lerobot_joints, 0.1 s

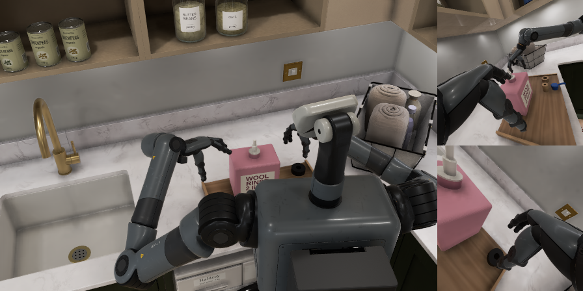R joints 42 36 -41 96 45 -65 22, 649 -70 1054, -1 7 -100, 86 50 3, 78, tips 17 -1 124, 28 94 125, 6 94 125, -13 40 66. L joints -2 47 14 128 93 -74 -12, 470 227 1149, 0 -45 -89, -69 65 -33, 96, tips 17 13 122, 29 -106 123, 6 -107 125, -18 -107 121. Torso joints 790. Camera -619 228 2108, 78 -1 -63, -4 -100 -3
{"right_j1.pos": 42.3, "right_j2.pos": 36.4, "right_j3.pos": -41.2, "right_j4.pos": 96.3, "right_j5.pos": 45.2, "right_j6.pos": -64.6, "right_j7.pos": 22.3, "right_grip.pos": 81, "right_thumb_x.pos": 16.8, "right_thumb_y.pos": -0.6, "right_thumb_z.pos": 123.7, "right_index_x.pos": 27.9, "right_index_y.pos": 93.8, "right_index_z.pos": 124.6, "right_middle_x.pos": 5.6, "right_middle_y.pos": 94.1, "right_middle_z.pos": 124.8, "right_ring_x.pos": -13.1, "right_ring_y.pos": 40.2, "right_ring_z.pos": 66.2, "left_j1.pos": -1.7, "left_j2.pos": 46.7, "left_j3.pos": 14.3, "left_j4.pos": 128.3, "left_j5.pos": 92.6, "left_j6.pos": -74.0, "left_j7.pos": -12.2, "left_grip.pos": 100, "left_thumb_x.pos": 17.0, "left_thumb_y.pos": 12.7, "left_thumb_z.pos": 122.0, "left_index_x.pos": 29.1, "left_index_y.pos": -106.0, "left_index_z.pos": 123.5, "left_middle_x.pos": 5.6, "left_middle_y.pos": -106.9, "left_middle_z.pos": 124.6, "left_ring_x.pos": -18.0, "left_ring_y.pos": -107.0, "left_ring_z.pos": 121.0, "t1.pos": 789.9}

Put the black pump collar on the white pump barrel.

{"right_j1.pos": 41.5, "right_j2.pos": 36.1, "right_j3.pos": -44.9, "right_j4.pos": 91.7, "right_j5.pos": 44.3, "right_j6.pos": -60.0, "right_j7.pos": 18.8, "right_grip.pos": 82, "right_thumb_x.pos": 17.0, "right_thumb_y.pos": -0.5, "right_thumb_z.pos": 123.6, "right_index_x.pos": 27.8, "right_index_y.pos": 93.9, "right_index_z.pos": 124.8, "right_middle_x.pos": 5.6, "right_middle_y.pos": 94.4, "right_middle_z.pos": 124.8, "right_ring_x.pos": -13.2, "right_ring_y.pos": 40.1, "right_ring_z.pos": 66.2, "left_j1.pos": -1.6, "left_j2.pos": 46.8, "left_j3.pos": 14.4, "left_j4.pos": 128.3, "left_j5.pos": 92.7, "left_j6.pos": -74.1, "left_j7.pos": -12.1, "left_grip.pos": 100, "left_thumb_x.pos": 16.8, "left_thumb_y.pos": 12.6, "left_thumb_z.pos": 122.0, "left_index_x.pos": 29.1, "left_index_y.pos": -105.9, "left_index_z.pos": 123.5, "left_middle_x.pos": 5.6, "left_middle_y.pos": -106.9, "left_middle_z.pos": 124.6, "left_ring_x.pos": -18.0, "left_ring_y.pos": -107.0, "left_ring_z.pos": 121.0, "t1.pos": 789.3}
